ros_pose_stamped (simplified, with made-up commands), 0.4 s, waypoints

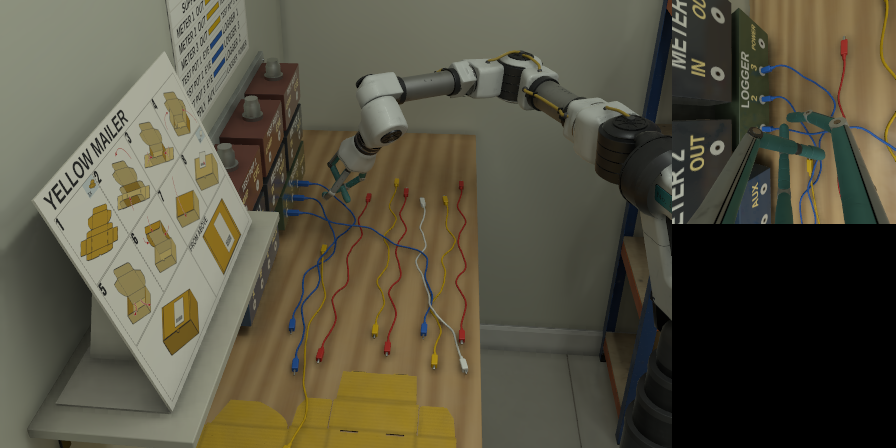R 525 -642 106, 31 -54 -79, -39 68 -62, 37, tips 0 53 154, 9 6 199, -10 6 199. Base. Camera 891 945 1038, -20 -82 -53, -97 25 -3
pose: {position: {x: 0.5246, y: -0.6422, z: 0.1056}, orientation: {x: -0.241, y: 0.914, z: -0.317, w: 0.084}}
gripper: {position: 0.0374}
thumb: {thumb_x: 0.0000, thumb_y: 0.0530, thumb_z: 0.1544}
index: {index_x: 0.0093, index_y: 0.0059, index_z: 0.1992}
middle: {middle_x: -0.0096, middle_y: 0.0057, middle_z: 0.1995}
base: {forward: 0.0000, left: 0.0000, turn_left: 0.000}

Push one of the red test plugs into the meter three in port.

pose: {position: {x: 0.4779, y: -0.6557, z: 0.0859}, orientation: {x: 0.016, y: 0.946, z: -0.324, w: -0.006}}
thumb: {thumb_x: 0.0000, thumb_y: 0.0534, thumb_z: 0.1547}
index: {index_x: 0.0089, index_y: 0.0068, index_z: 0.1994}
middle: {middle_x: -0.0103, middle_y: 0.0058, middle_z: 0.1996}
base: {forward: 0.0000, left: 0.0001, turn_left: 0.000}
